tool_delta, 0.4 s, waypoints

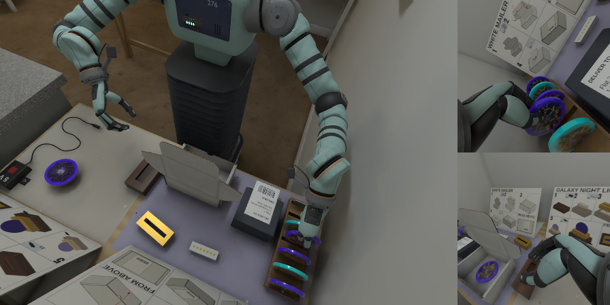R -224 497 408, 71 70 -10, -30 17 -94, 28, tips 12 19 104, 18 59 106, 3 60 105. L 252 588 138, 22 97 -13, 39 4 92, 3, tips 12 -30 104, 15 -46 106, 3 -47 105. Base. Camera 704, 8 84 54, 100 -10 0

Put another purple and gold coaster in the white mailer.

R500500500500500500501t500500500i500500500m500500500 L541513427496498509497t503480491i502515493m501505497 B500500500
